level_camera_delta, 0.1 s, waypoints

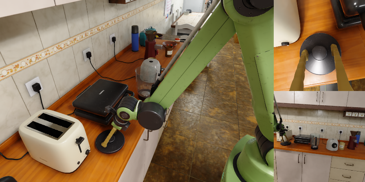R -139 686 579, -40 90 18, 40 0 92, 76. Camera 728, 0 57 82, 100 0 0

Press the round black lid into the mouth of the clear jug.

R500500499499500500460
